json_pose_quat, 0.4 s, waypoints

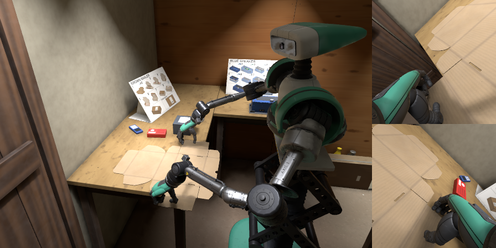R 504 -216 819, -13 -1 -99, 99 6 -13, 54, tips 15 12 124, 21 81 125, 4 82 125, -12 83 122, -27 85 109. L 513 241 801, -10 1 -99, -99 8 10, 27, tips 16 -18 106, 17 -76 108, 6 -44 74, -10 -40 66, -22 -39 60. Base. Camera 262 979 1572, 18 -87 -46, -98 -20 -1
{"right": {"position": [0.504, -0.216, 0.819], "rotation": [0.042, -0.683, -0.727, 0.048], "gripper": 0.054, "thumb": [0.015, 0.012, 0.124], "index": [0.021, 0.081, 0.125], "middle": [0.004, 0.082, 0.125], "ring": [-0.012, 0.083, 0.122], "little": [-0.027, 0.085, 0.109]}, "left": {"position": [0.513, 0.241, 0.801], "rotation": [0.035, 0.677, -0.734, -0.038], "gripper": 0.027, "thumb": [0.016, -0.018, 0.106], "index": [0.017, -0.076, 0.108], "middle": [0.006, -0.044, 0.074], "ring": [-0.010, -0.040, 0.066], "little": [-0.022, -0.039, 0.060]}, "base": [0.000, 0.000, 0.000]}

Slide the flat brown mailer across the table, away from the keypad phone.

{"right": {"rotation": [0.047, -0.681, -0.729, 0.053], "gripper": 0.059, "thumb": [0.015, 0.007, 0.124], "index": [0.021, 0.085, 0.125], "middle": [0.004, 0.086, 0.125], "ring": [-0.012, 0.087, 0.122], "little": [-0.027, 0.089, 0.109]}, "left": {"position": [0.514, 0.241, 0.805], "rotation": [0.036, 0.677, -0.734, -0.039], "thumb": [0.017, -0.018, 0.106], "index": [0.017, -0.075, 0.108], "little": [-0.021, -0.039, 0.060]}}
